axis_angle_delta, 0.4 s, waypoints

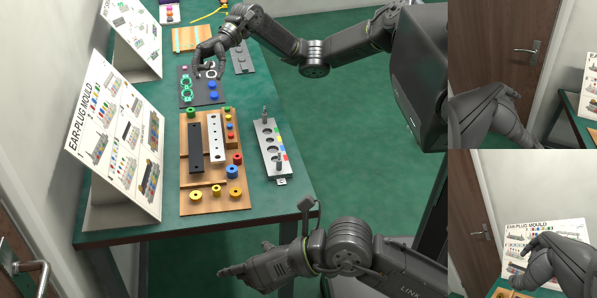R 565 -122 261, 7 82 -56, 98 5 20, 25, tips 13 14 105, 13 65 105, 5 37 63, -8 34 56, -18 33 50. L 501 332 155, 43 -61 -67, -82 -58 0, 61, tips 13 11 103, 13 -89 104, 5 -37 63, -9 -34 56, -18 -33 50. Base. Camera 494 777 812, 4 -75 -66, -100 1 -7

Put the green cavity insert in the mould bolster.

right position: 4.1 -1.8 -10.9; rotation: -0.94 0.31 -0.13 26.7; gripper: 2.4; thumb: 0.0 0.0 0.0; index: 0.0 0.0 0.0; middle: 0.1 0.0 0.0; ring: 0.0 0.0 0.0; little: 0.0 0.0 0.0
left position: 0.0 0.0 0.0; rotation: 0.27 0.76 -0.59 0.1; gripper: 6.0; thumb: 0.0 0.0 0.0; index: 0.0 0.0 0.0; middle: 0.0 0.0 0.0; ring: 0.0 -0.1 0.0; little: 0.1 0.0 0.0
base: 0.0 0.0 0.0
